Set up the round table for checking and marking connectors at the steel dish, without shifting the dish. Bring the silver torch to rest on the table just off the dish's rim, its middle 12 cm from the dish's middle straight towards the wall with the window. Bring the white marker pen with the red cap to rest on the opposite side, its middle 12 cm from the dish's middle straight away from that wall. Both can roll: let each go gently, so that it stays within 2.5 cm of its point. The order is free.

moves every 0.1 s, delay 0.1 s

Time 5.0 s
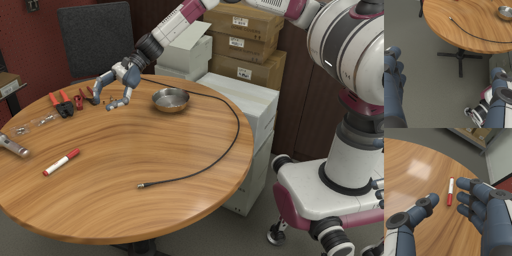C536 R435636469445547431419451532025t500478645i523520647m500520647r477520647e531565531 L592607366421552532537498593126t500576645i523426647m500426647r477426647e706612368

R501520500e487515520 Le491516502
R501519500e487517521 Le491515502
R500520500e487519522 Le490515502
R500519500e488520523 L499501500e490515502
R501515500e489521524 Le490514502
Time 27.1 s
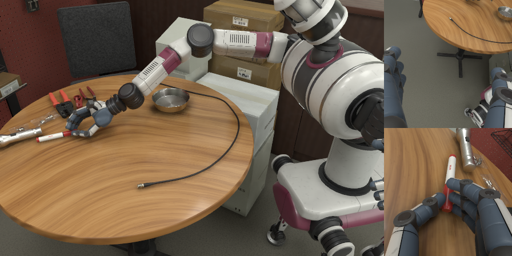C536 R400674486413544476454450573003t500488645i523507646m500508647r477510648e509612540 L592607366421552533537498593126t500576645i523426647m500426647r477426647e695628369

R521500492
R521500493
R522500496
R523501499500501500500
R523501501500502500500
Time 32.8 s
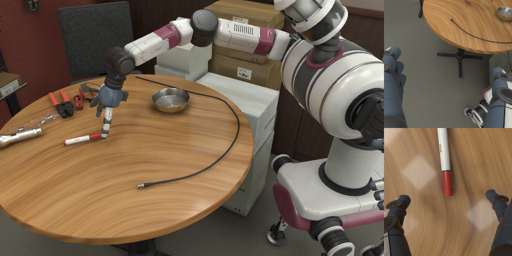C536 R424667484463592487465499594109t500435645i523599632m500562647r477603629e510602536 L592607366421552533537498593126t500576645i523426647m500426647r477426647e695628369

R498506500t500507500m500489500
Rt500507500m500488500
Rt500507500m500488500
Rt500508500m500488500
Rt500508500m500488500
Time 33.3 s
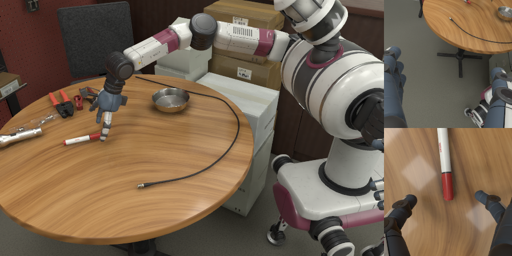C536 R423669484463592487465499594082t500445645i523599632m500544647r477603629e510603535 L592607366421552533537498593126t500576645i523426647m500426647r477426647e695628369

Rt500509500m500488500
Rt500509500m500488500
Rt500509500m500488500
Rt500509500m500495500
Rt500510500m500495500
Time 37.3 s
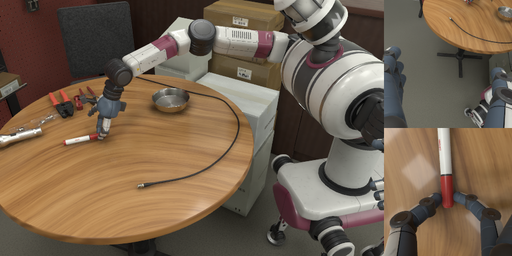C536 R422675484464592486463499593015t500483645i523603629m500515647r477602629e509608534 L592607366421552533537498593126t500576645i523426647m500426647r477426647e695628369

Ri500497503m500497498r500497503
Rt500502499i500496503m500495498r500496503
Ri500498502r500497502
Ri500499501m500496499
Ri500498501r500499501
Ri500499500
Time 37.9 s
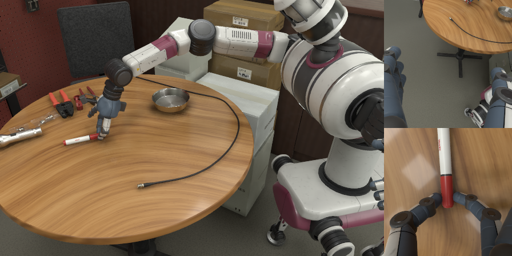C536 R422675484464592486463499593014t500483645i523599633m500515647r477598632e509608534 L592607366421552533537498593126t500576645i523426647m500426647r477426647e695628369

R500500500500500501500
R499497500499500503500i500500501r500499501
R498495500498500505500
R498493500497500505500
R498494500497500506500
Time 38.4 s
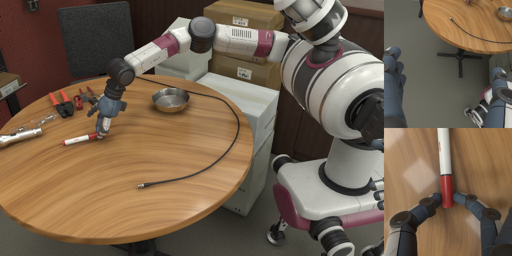C536 R421674484459590484463499593014t500483645i523598633m500515647r477597634e509606536 L592607366421552533537498593126t500576645i523426647m500426647r477426647e695628369

R498496500497500508500
R498497500496500509500i500501499
R498497500496500509500
R498497500496500509500
R498497499497500508500i500499500
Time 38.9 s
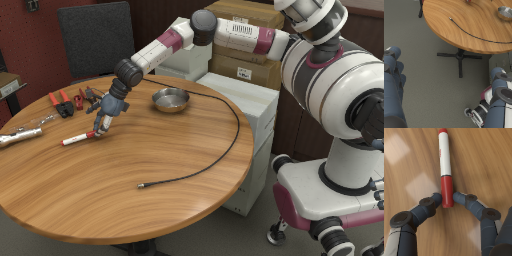C536 R420671483446582479463500593014t500483645i523598633m500515647r477597634e511602543 L592607366421552533537498593126t500576645i523426647m500426647r477426647e695628369

R499498500497500507500
hold
hold
hold
R498499500499501504500
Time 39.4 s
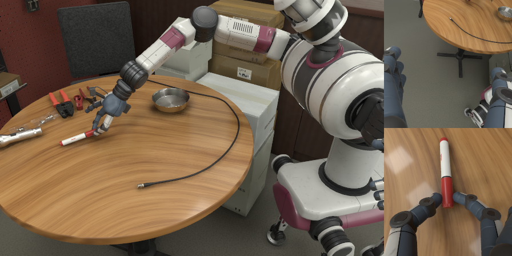C536 R419670483440576476463500593014t500483645i523596634m500515647r477597634e511600546 L592607366421552533537498593126t500576645i523426647m500426647r477426647e695628369

R495498500497501508500
R493498500496501511500
R492498500496501512500
R493498499496501512500
R493499499496501512500
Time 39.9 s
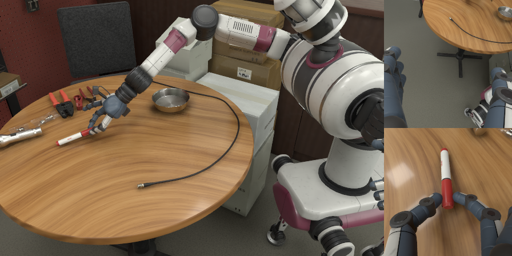C536 R416669483428564473464499593014t500483645i523597634m500515647r477597634e512599547 L592607366421552533537498593126t500576645i523426647m500426647r477426647e695628369

R492498499495501512500
R492498499495502512500
R492497500495502513500
R492497499495501513500
R493498499496501511500
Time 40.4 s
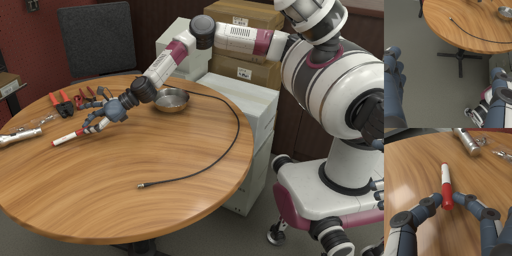C536 R412668482415544471467500594013t500483645i523597634m500514646r477597634e511610553 L592607366421552533537498593126t500576645i523426647m500426647r477426647e695628369

R494499500497501509500
R497499500
hold
R500499500500500501500
R500500500t500502500m500498500
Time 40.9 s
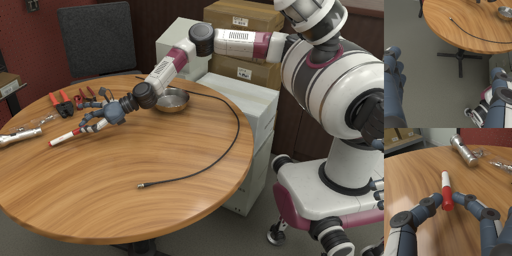C536 R410667482411534470468500595010t500484644i523597634m500512646r477597634e511618555 L592607366421552533537498593126t500576645i523426647m500426647r477426647e695628369

Rm500499500
Rt500503501i500506496m500498501r500505495
Rt500504500m500496500
Rt500505500m500496500r500505496
Rt500505500i500501499m500495500
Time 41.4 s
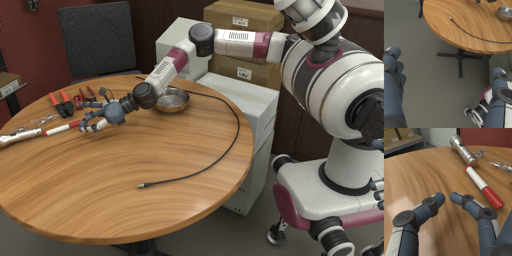C536 R410667482411534470468500595003t500488645i523603629m500509646r477602629e511618555 L592607366421552533537498593126t500576645i523426647m500426647r477426647e695628369

Rt500505500m500496500
Rt500505500
Rt500504499m500495498r500499501
Rt500510495i500499501m500484492r500497503
Rt500503498i500493505m500494497r500492506
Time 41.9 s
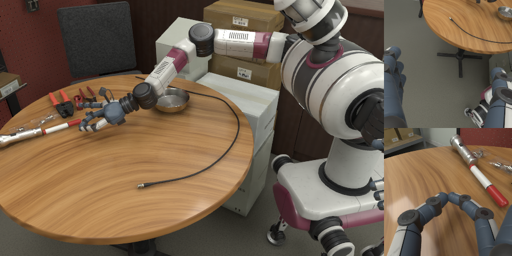C536 R410667482411534470468500595000t500492645i523601631m500506647r477603629e511618555 L592607366421552533537498593126t500576645i523426647m500426647r477426647e695628369

Ri500494505m500495498r500493506
Rr500495504
Ri500497502m500495498r500495503
R500499501503499501500t500500499i500498501m500498499r500497502
R500497502508497501500t500493500i500503497m500506500r500504497
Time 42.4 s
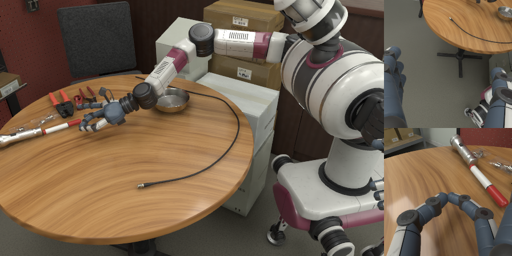C536 R410667482411534470468499595000t500492645i523593637m500506646r477593637e511618555 L592607366421552533537498593126t500576645i523426647m500426647r477426647e695628369

R500495504513494502500t500486500i500508493m500515500r500509493
R500494505519492503500t500486500i500509493m500516500r500508493
R499493507524490504500
R499491507527489505500
R499492508528487505500m500502500
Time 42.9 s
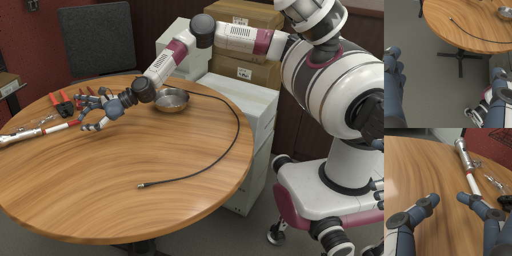C536 R409664485413538470456467584026t500478645i523603629m500521646r477601630e511609553 L592607366421552533537498593126t500576645i523426647m500426647r477426647e695628369

R498493508529486505500
R497494509529486505500
R498494509528486505500
R498495509528485505500
R498496509528485505500
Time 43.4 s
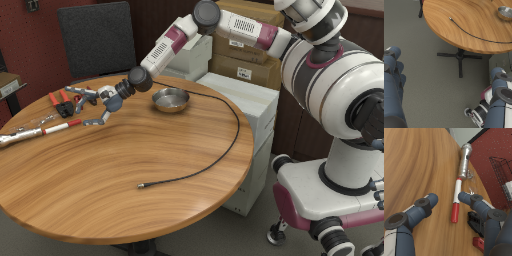C536 R409660489416545469445428542028t500476645i523603629m500522646r477602629e513594547 L592607366421552533537498593126t500576645i523426647m500426647r477426647e695628369

R498497508528484505500
R498499508527484505500
R497500508527483505500
R496500508527482505500
R496501508526482505500
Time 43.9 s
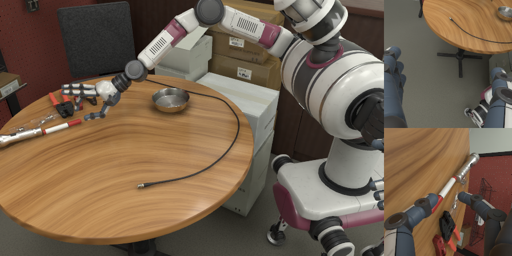C536 R407660494422554469451416477028t500476645i523603629m500522646r477602629e515586538 L592607366421552533537498593126t500576645i523426647m500426647r477426647e695628369

R495503509526482506500
R495503509525481506500
R495503508525481505500
R494503509525481505500
R494504508524480505500
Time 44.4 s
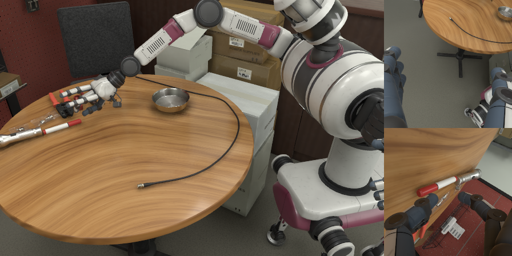C536 R405661498426560469474432432028t500476645i523603629m500522646r477602629e514588538 L592607366421552533537498593126t500576645i523426647m500426647r477426647e695628369

R494505508523479505500
R494504508523479505500
R494505508523478505500
R493507507522477504500
R493509507519478504500
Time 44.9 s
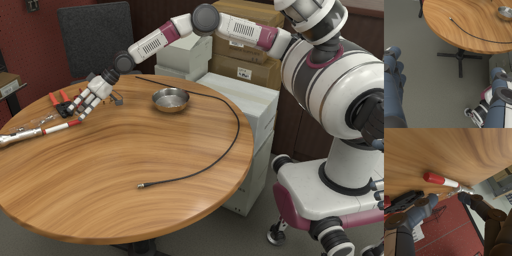C536 R402664502433567468513468406028t500476645i523603629m500522646r477602629e512595542 L592607366421552533537498593126t500576645i523426647m500426647r477426647e695628369

R493509506517480504500
R494508505514483503500
R496507504510487502500
R498505502506492502500
hold
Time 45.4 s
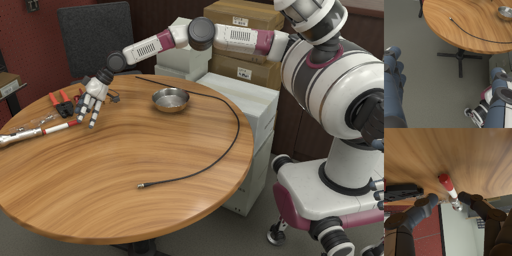C536 R399668505439572466543494410028t500476645i523603629m500522646r477602629e510608543 L592607366421552533537498593126t500576645i523426647m500426647r477426647e695628369

hold
hold
R496506498
R493512497t500504499i500499501m500494498r500499501
R494515498t500501500i500499500m500499500r500501500
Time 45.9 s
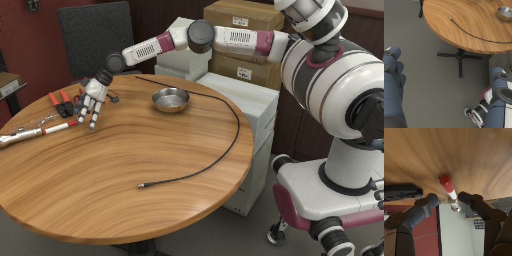C536 R398670505439572466544495411028t500476645i523603629m500522646r477602629e509610541 L592607366421552533537498593126t500576645i523426647m500426647r477426647e695628369

R498512499500499500500t500505499i500499501m500493498r500499501
R500506500t500499501i500501499m500502501r500501500
Rt500499501i500503497m500502501
Ri500502498
Ri500502498
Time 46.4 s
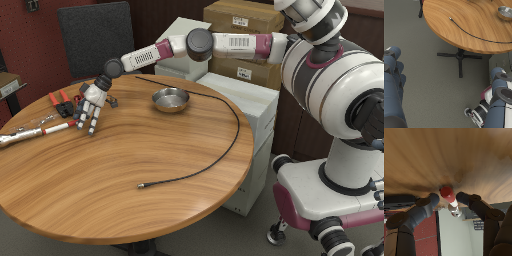C536 R397674504440572465545495411025t500477645i523600631m500521646r477603629e509616538 L592607366421552533537498593126t500576645i523426647m500426647r477426647e695628369

Ri500503497
R499501500
R499502500
hold
R501502499
R501503500
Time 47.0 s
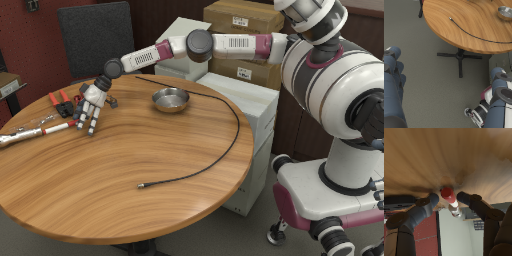C536 R397675504440572465545495411026t500477645i523601631m500521646r477603629e509617538 L592607366421552533537498593126t500576645i523426647m500426647r477426647e695628369

R500503500
R500503500
R500500500
hold
hold
Rt500499500
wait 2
Rt500505500i500502498m500496500
hold
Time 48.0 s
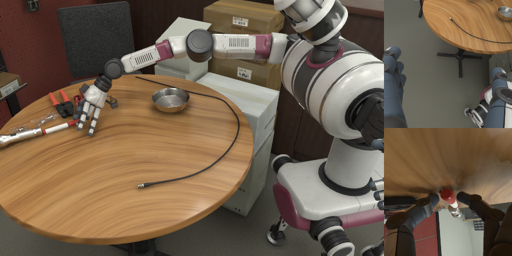C536 R397675504440572465545495411024t500478645i523600631m500520646r477603629e509617538 L592607366421552533537498593126t500576645i523426647m500426647r477426647e695628369

Rt500505500m500495500
Rt500505500m500496500
Rt500505500m500496500
Rt500501500m500499500
Rt500504498i500502498m500493497r500498502
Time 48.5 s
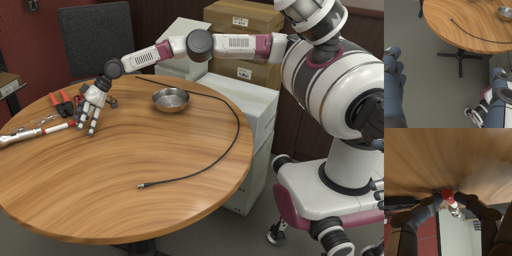C536 R397675504440572465545495411015t500484645i523600632m500516647r477603629e509617538 L592607366421552533537498593126t500576645i523426647m500426647r477426647e695628369

Rt500507496i500499501m500486494r500494505
Rt500511495i500495504m500482492r500494505
Ri500494505r500494505
Ri500493505r500494505
Rt500511496m500483493r500494505
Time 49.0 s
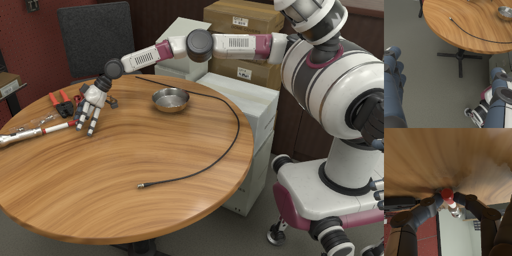C536 R397675504440572465545495411012t500485644i523595636m500514646r477597634e509617538 L592607366421552533537498593126t500576645i523426647m500426647r477426647e695628369

Ri500496503r500493505
Ri500494504m500482493
Ri500495503
R500500500i500498502m500482492r500497502
R501498500i500497502
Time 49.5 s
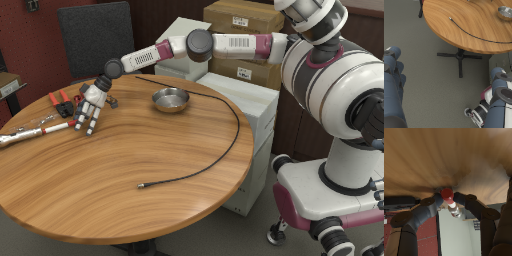C536 R397675504440572465545495411011t500485644i523589640m500514646r477589640e509617538 L592607366421552533537498593126t500576645i523426647m500426647r477426647e695628369

R503495500i500496502
R505492500
R505493499
R503496499i500496502
hold
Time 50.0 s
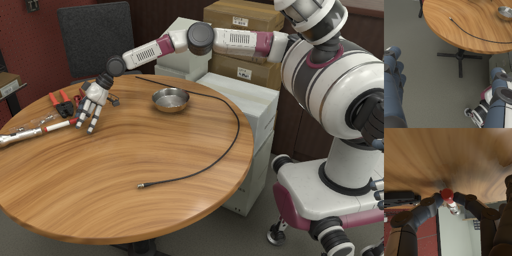C536 R399672504440572465545495411011t500484644i523585642m500514646r477587641e509612541 L592607366421552533537498593126t500576645i523426647m500426647r477426647e695628369

Ri500495502
hold
R500497501499502501500i500497501
R501493502499506503500
R502491504499513504500
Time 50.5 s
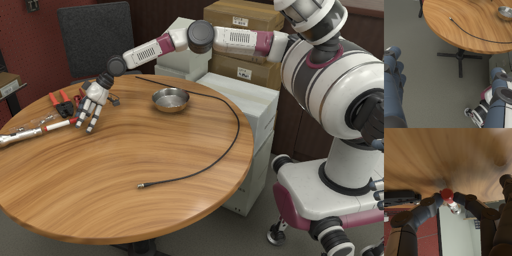C536 R399671504437570467542495409011t500484644i523579644m500514646r477587641e510608543 L592607366421552533537498593126t500576645i523426647m500426647r477426647e695628369

R503494508500523504500
R502499512501531503500
R498499516502535502500
R494497515503536501500
R491496511503535501500
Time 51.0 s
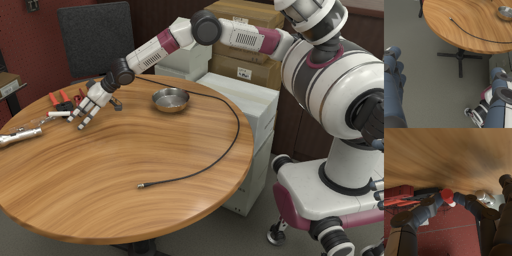C536 R399670511426568501496497400011t500484644i523579645m500514646r477587642e512595524 L592607366421552533537498593126t500576645i523426647m500426647r477426647e695628369

R491498506502531500500
R494502502502522500500
R498506500501512500500
R500506500501505500500
R500505500
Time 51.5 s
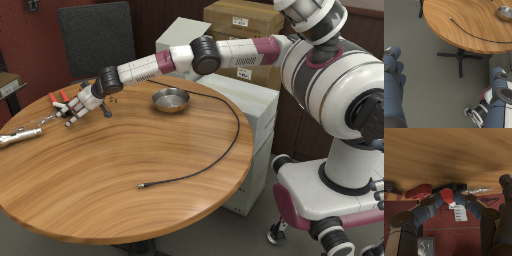C536 R396670515433567531457499410011t500484644i523579645m500514646r477587642e512614510 L592607366421552533537498593126t500576645i523426647m500426647r477426647e695628369

R500504500
hold
hold
hold
hold
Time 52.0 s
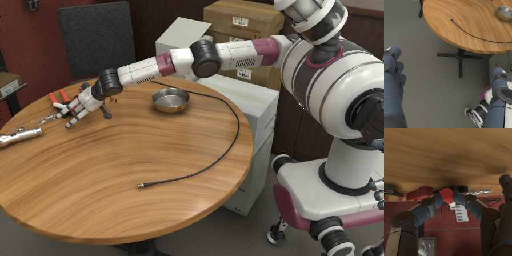C536 R396671515433567532457500410011t500484644i523579645m500514646r477587642e512617510 L592607366421552533537498593126t500576645i523426647m500426647r477426647e695628369

hold
hold
hold
hold
R500500500497500502500
R500500501494500503500
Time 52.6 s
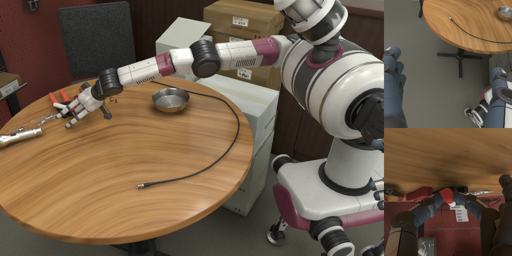C536 R396671515433567532457500410011t500484644i523579645m500514646r477587642e512617510 L592607366421552533537498593126t500576645i523426647m500426647r477426647e695628369

R501500501493500503500
R501501501493500502500t500509497m500487495
Rt500503499m500495498
Rt500499500m500501500
Rt500498500m500502500
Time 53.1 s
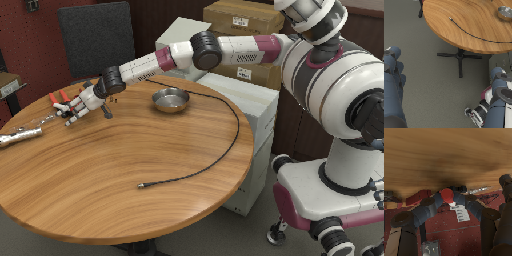C536 R396671515430567525457489411012t500484645i523579645m500514646r477587642e512610510 L592607366421552533537498593126t500576645i523426647m500426647r477426647e695628369

Rt500497500m500502500
hold
hold
Rt500499500i500511494m500502500r500507495
Rt500499500i500514492r500511492
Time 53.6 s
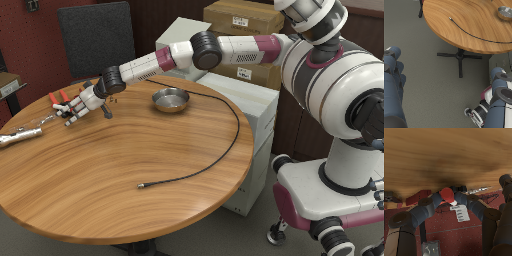C536 R396671515430567525457489411018t500481645i523579644m500517646r477587641e512610510 L592607366421552533537498593126t500576645i523426647m500426647r477426647e695628369

R500502500t500499500i500514492r500511491
R500503500t500499500i500512492r500509493
Rt500499500i500510493r500506495
R500501500i500507494r500504496
Ri500504496
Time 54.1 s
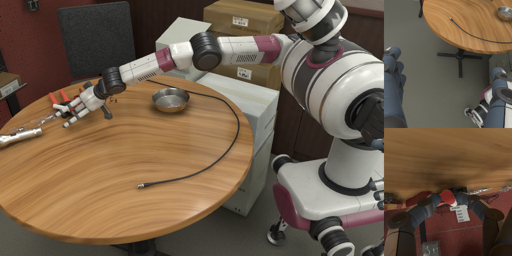C536 R396672515430567525457489411021t500480645i523598633m500519646r477601631e512611510 L592607366421552533537498593126t500576645i523426647m500426647r477426647e695628369

Rr500503497
Ri500502498r500502498
R500501500i500502498
Rt500504500i500505496m500496500r500504497
Rt500505500m500495500
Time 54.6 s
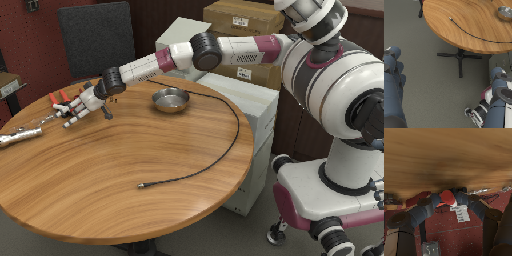C536 R396673515430567525457489411021t500480645i523598634m500519646r477598633e512611510 L592607366421552533537498593126t500576645i523426647m500426647r477426647e695628369

hold
Rt500502500m500497499
Rt500506498i500499500m500489496r500498501
Rt500510495i500496504m500483492r500494505
Rt500512495i500493506m500482492r500494505
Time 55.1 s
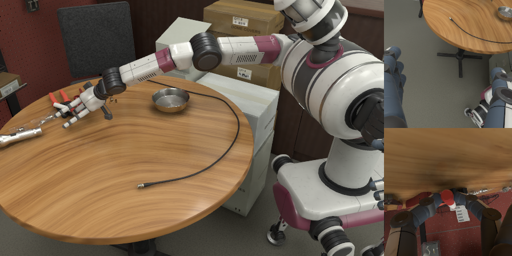C536 R396673515430567525457489411014t500483645i523599632m500514646r477600631e512611510 L592607366421552533537498593126t500576645i523426647m500426647r477426647e695628369

Rt500513495i500493505m500482492r500494505
Ri500494505r500494505
Ri500495503r500493505
Ri500494504r500493504
hold
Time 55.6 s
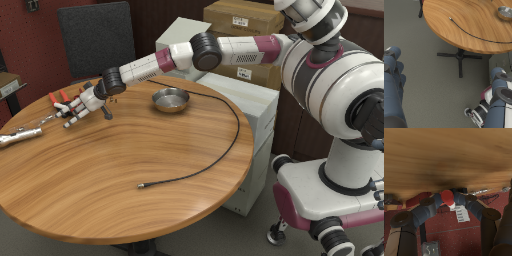C536 R396673515430567525457489411012t500484644i523590639m500514646r477591639e512611510 L592607366421552533537498593126t500576645i523426647m500426647r477426647e695628369

R500499500500500501500i500495503r500494503
R500493499499500501500r500493504
R499487498498500502500
R498484495496501503500i500498501r500494503
R498486492494502504500
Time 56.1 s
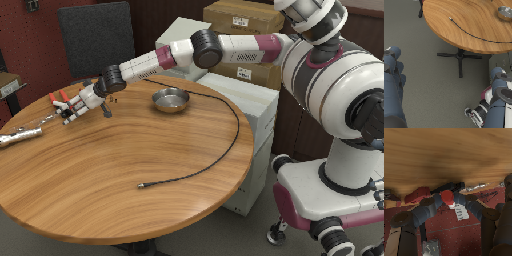C536 R396669514429566524457486411012t500484644i523584643m500514646r477581644e513608509 L592607366421552533537498593126t500576645i523426647m500426647r477426647e695628369

R496487488490502507500
R495489485487502510500i500498501
R495493483485503510500
R495495482483503510500
R495496483483502509500
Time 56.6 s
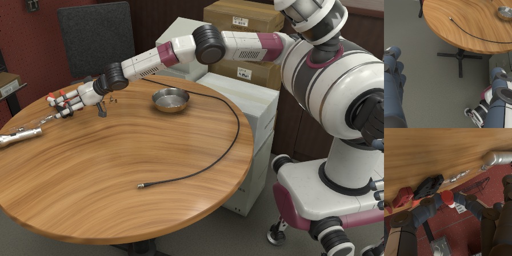C536 R393663507421559514457461419012t500484644i523582644m500514646r477579645e514603506 L592607366421552533537498593126t500576645i523426647m500426647r477426647e695628369

R495496484484501508500
R495497485484500507500
R496498485483500506500
R496498485483500505500
R495498485483500505500
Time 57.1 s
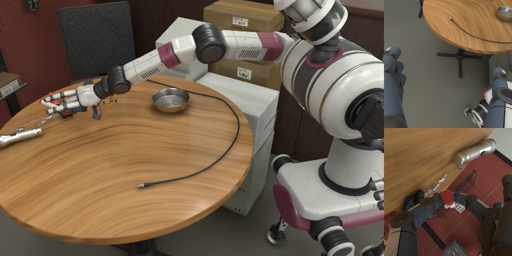C536 R391661498414550498462432437012t500484644i523582644m500514646r477579645e515602506 L592607366421552533537498593126t500576645i523426647m500426647r477426647e695628369

R495500486483499504500
R495501486482499504500
R495501486482498503500
R495501485483498502500
R495501485483498502500
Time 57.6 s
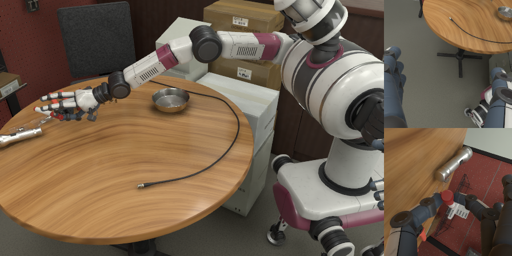C536 R388661490411541482468413462012t500484644i523582644m500514646r477579645e512605513 L592607366421552533537498593126t500576645i523426647m500426647r477426647e695628369

R495503485482497501500
R495502487484497500500
R495503491486498500500
R497504491489498500500
R498507495492498500500
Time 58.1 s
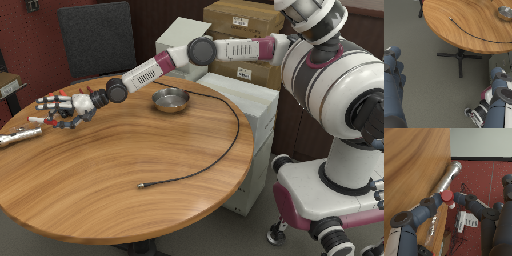C536 R385663482412533467469406488012t500484644i523582644m500514646r477579645e509619524 L592607366421552533537498593126t500576645i523426647m500426647r477426647e695628369

R499504498
hold
R501499499
R501501500499500500500
R500501500
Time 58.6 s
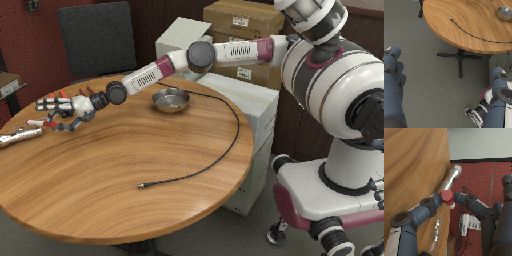C536 R385664482412532465469405491012t500484644i523582644m500514646r477579645e509622525 L592607366421552533537498593126t500576645i523426647m500426647r477426647e695628369

hold
hold
hold
hold
R501503499
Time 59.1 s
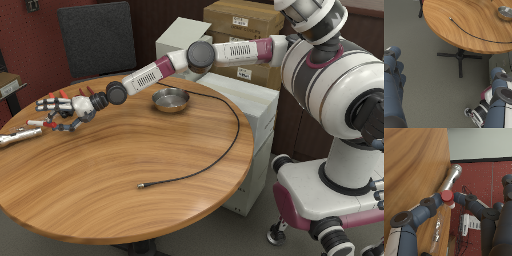C536 R385664482412532465469405492012t500484644i523582644m500514646r477579645e509623525 L592607366421552533537498593126t500576645i523426647m500426647r477426647e695628369

R501506499
R502507497
R503505495
R505501491
R508500488
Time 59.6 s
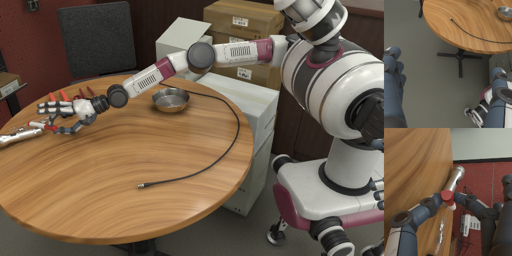C536 R386666480412532465469405492012t500484644i523582644m500514646r477579645e509623525 L592607366421552533537498593126t500576645i523426647m500426647r477426647e695628369

R510498485
R511498484
R512498483e504479481
R513498482e505479480
R513494482e505480483
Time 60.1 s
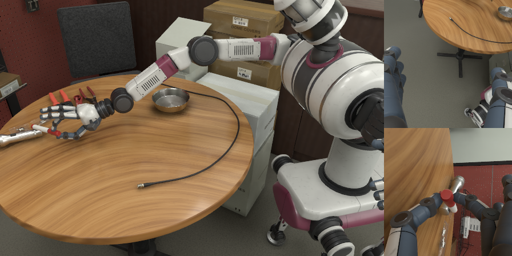C536 R392665472412531465470405492012t500484644i523582644m500514646r477579645e510614518 L592607366421552533537498593126t500576645i523426647m500426647r477426647e695628369

R513492483e506481486
R511489486e506482488
R509489489e505484490
R505491492e505488493
R503493495e503492496
